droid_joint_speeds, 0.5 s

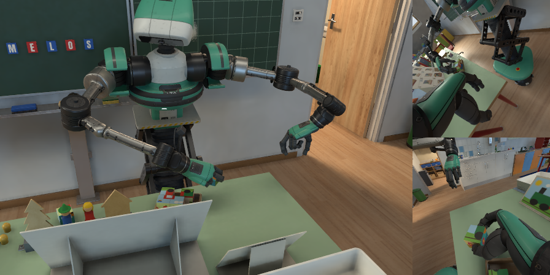R joints 88 33 -99 88 132 -38 -9, 462 69 104, -53 44 -73, 64 77 0, 40, tips 15 19 124, 23 75 125, 7 74 126, -10 43 56, -22 42 51. L joints 73 71 -62 76 117 -101 -104, 446 405 142, 0 -1 -100, 36 93 0, 55, tips 15 -12 124, 24 -82 125, 6 -82 125, -10 -40 66, -22 -39 60. Torso joints 222. Camera 1440 -246 772, -85 26 -45, 28 96 1

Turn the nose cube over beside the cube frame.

[-0.35, -0.28, 0.12, -0.35, 0.04, 0.12, -0.08, 0.73, 0.000, 0.000, 0.000, 0.000, 0.000, 0.000, 0.000, 0.000, 0.000, 0.000, 0.000, 0.000, 0.000, 0.000, 0.000, 0.00, 0.00, 0.00, 0.00, 0.00, 0.00, 0.00, 0.42, 0.000, 0.000, 0.000, 0.000, 0.000, 0.000, 0.000, 0.000, 0.000, 0.000, 0.000, 0.000, 0.000, 0.000, 0.000, 0.000]
